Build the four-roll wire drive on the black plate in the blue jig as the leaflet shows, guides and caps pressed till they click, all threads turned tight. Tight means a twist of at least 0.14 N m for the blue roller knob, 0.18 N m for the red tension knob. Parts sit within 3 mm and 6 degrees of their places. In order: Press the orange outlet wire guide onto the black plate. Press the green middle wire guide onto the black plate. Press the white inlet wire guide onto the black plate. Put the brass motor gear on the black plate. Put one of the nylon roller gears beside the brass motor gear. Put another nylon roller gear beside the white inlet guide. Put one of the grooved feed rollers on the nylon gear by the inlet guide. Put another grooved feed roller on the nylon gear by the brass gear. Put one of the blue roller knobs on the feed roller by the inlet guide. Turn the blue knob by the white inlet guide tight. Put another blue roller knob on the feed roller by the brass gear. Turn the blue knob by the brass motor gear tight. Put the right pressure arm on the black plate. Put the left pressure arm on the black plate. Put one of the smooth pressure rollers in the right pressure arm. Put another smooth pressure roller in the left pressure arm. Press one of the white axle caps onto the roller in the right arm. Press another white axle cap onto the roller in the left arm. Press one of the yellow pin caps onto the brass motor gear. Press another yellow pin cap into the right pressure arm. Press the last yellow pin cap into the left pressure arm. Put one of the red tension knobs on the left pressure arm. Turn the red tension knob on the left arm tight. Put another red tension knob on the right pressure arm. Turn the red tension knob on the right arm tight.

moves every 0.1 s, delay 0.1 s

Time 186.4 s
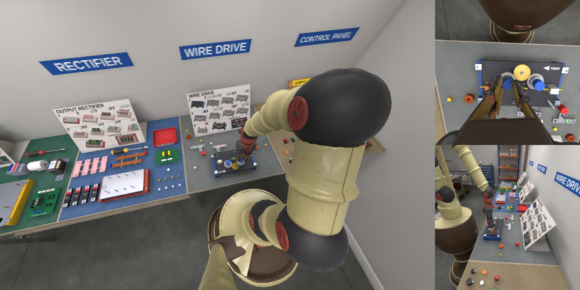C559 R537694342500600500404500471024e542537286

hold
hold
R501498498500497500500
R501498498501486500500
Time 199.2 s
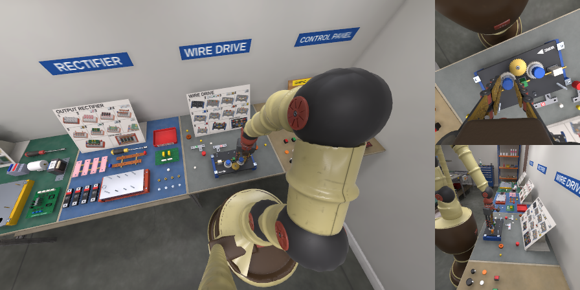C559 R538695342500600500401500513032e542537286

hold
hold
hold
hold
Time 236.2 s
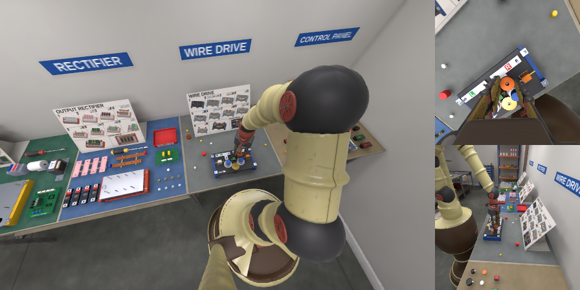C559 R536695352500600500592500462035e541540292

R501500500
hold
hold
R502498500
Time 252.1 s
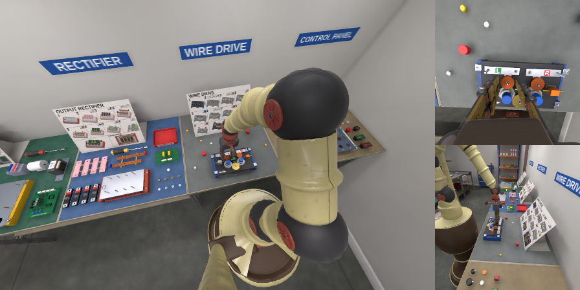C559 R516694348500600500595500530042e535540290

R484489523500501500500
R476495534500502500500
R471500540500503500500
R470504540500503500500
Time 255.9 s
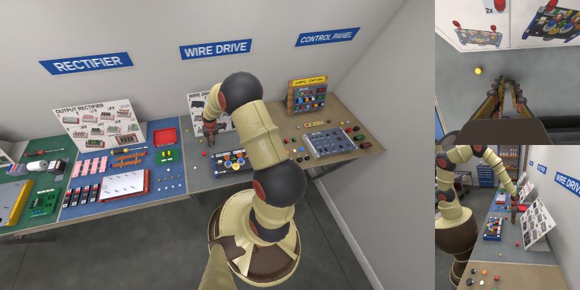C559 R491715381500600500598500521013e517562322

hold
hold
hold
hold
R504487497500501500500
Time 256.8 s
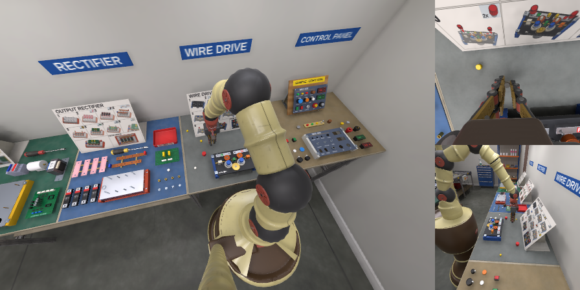C559 R495707379500600500599500515013e521556317

R534480478499519500500
R532484479499520500500
R531486479499520499500
R532487479499519499500
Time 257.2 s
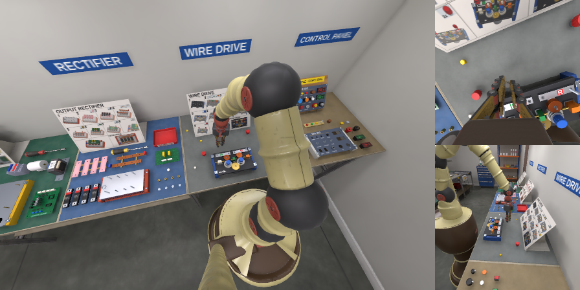C559 R508698370499600501599501488013e529547307

R533487478500519499500
R535488477500519500500
R536489476500518500500
R535492477499515499500
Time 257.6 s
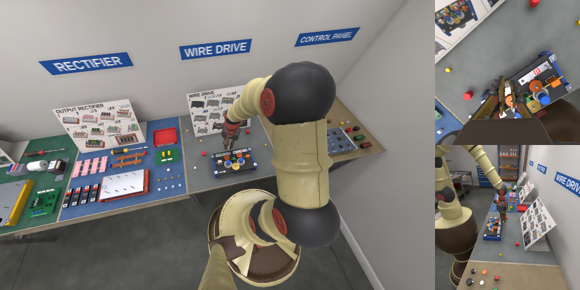C559 R521693361499600501592501461013e536542297

R531494479499511499500
R524499484499506499500
R517502489
R509505494
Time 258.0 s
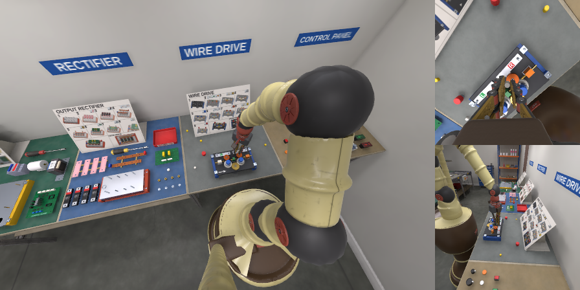C559 R533691353499600501584501446013e541539289

R503505498
R501503499
R501501499
hold
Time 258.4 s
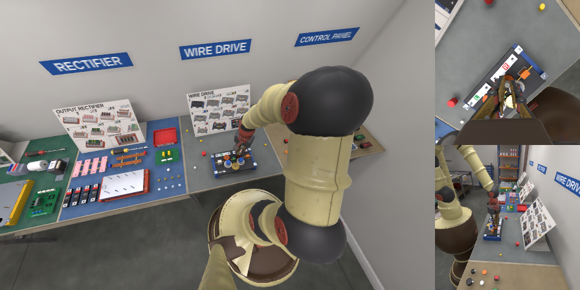C559 R536694352500600500584500446013e541539290

hold
hold
R500502500
R500505500
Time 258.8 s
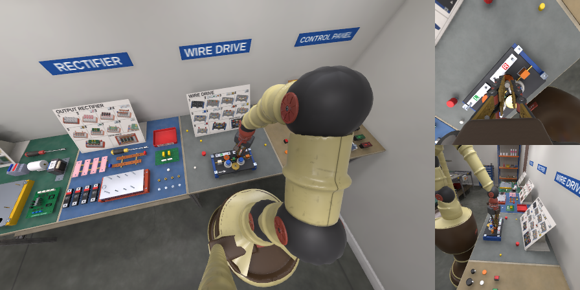C559 R536694352500600500584500446013e541539290

R500506499
R500506499
R500506499
R501505499
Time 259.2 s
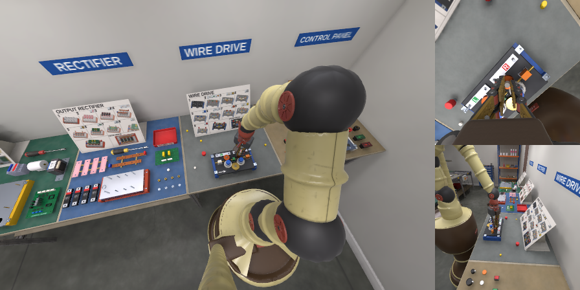C559 R536697352500600500584500446013e541541293

R501506499
R500508499
hold
hold
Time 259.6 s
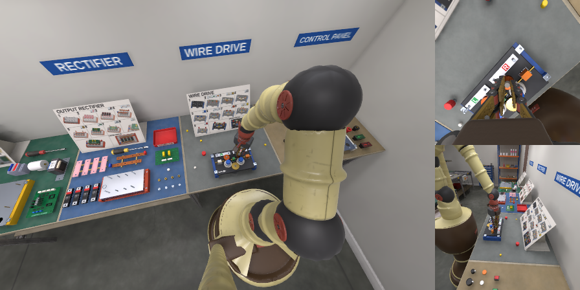C559 R535697353500600500584500446013e541541295

R501505499
R501502499
R501501499
R501500499
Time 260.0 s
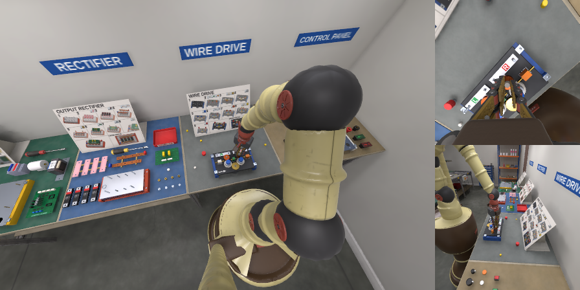C559 R536697352500600500584500446012e541541294

hold
hold
R501498499
hold
hold
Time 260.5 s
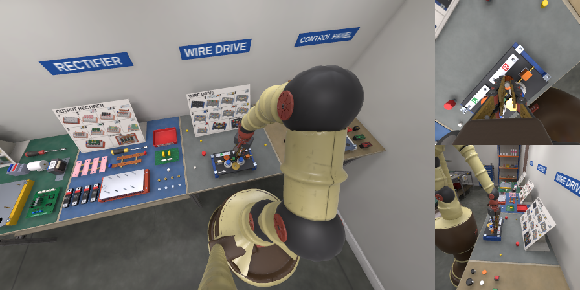C559 R536697352500600500584500446013e541541293

hold
R501498499500500500510
R501498499500500500507
hold
hold
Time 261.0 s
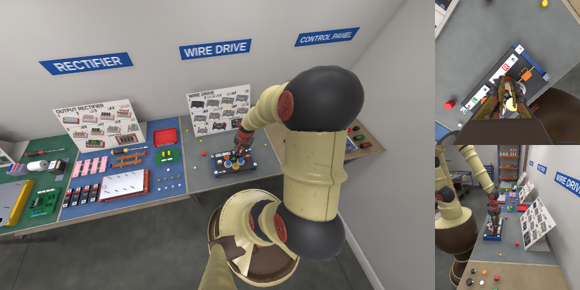C559 R536697352500600500584500446016e541541293

hold
hold
R500496499
R497489498
R490483497
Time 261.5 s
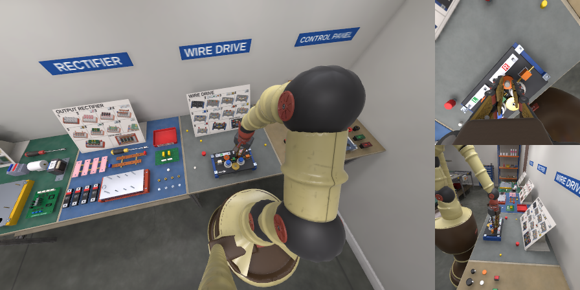C559 R535696351500600500584500446020e541540292

R477481494
R464484491
R455489489
R450494489
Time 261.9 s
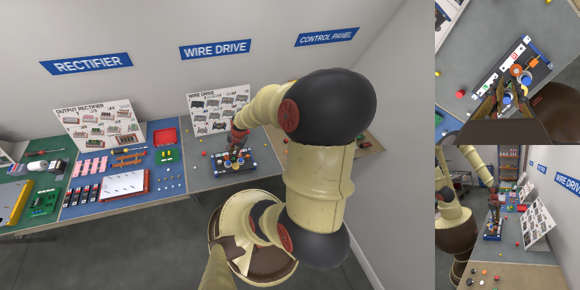C559 R524689349501600500584500446020e539538286

R449498489
R449502488
R450505488
R451507488
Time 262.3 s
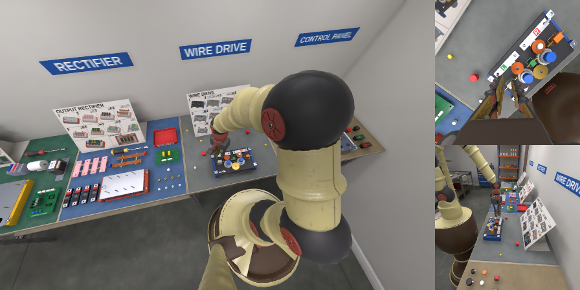C559 R503689345502600500584499446020e532538285

R451509488
R451512488
R453516489
R457519490
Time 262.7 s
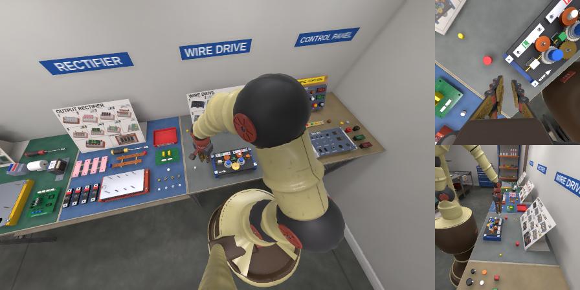C559 R482694340501600500584499446020e522541289

R464522491
R473523493
R484522495
R491519497
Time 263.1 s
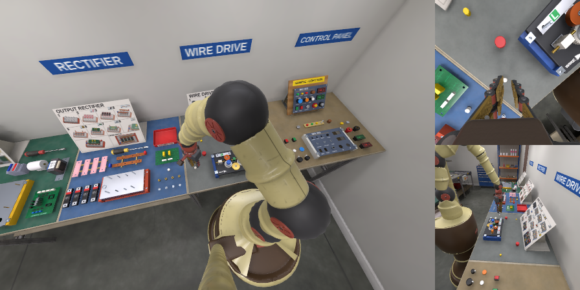C559 R469704337501600500584499446020e511547293

R496513499
R500507499
R501502499
hold
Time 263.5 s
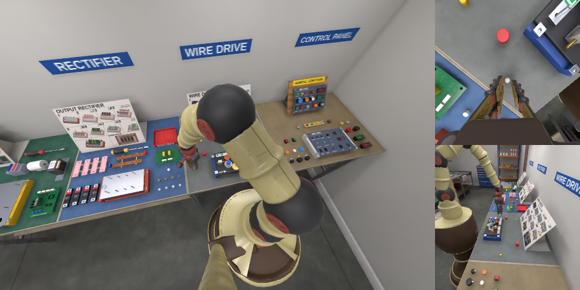C559 R467709336500600500584500446020e507551296

hold
R501499500500500500508
hold
hold
R501498499
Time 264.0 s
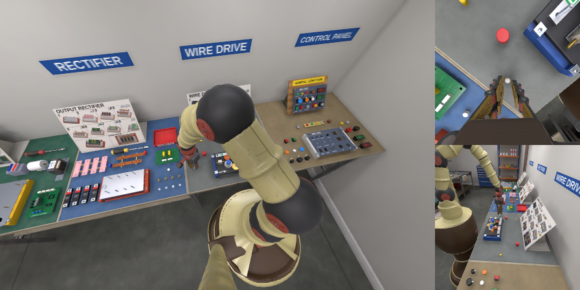C559 R467709337500600500584500446020e506551297

hold
hold
hold
hold
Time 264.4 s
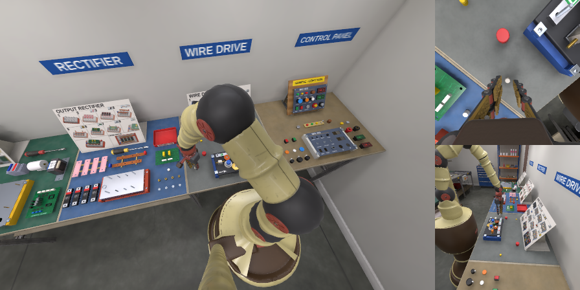C559 R467709337500600500584500446028e506551297

R502501499
R502509499
R502514500
R501512500
R500506500
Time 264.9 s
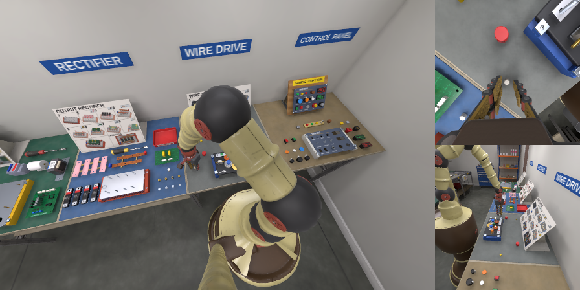C559 R467713337501600500584499446028e504553299

hold
hold
hold
hold
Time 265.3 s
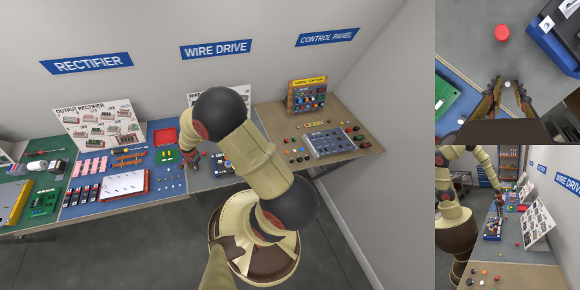C559 R467715337500600500584500446028e504554299

R502498500500500501479
hold
R502499500
hold
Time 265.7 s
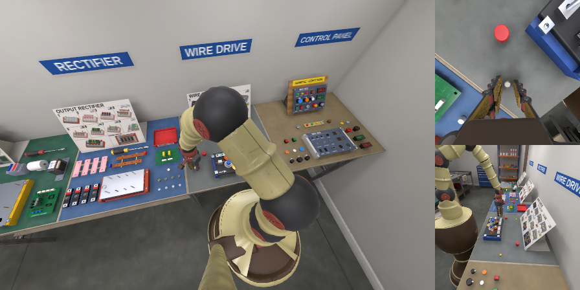C559 R467715337500600500584500446025e504554299

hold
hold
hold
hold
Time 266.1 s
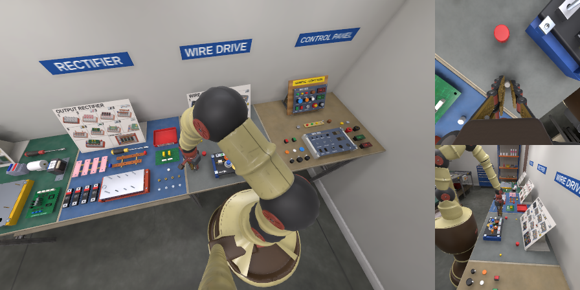C559 R467715337500600500584500446013e504554300

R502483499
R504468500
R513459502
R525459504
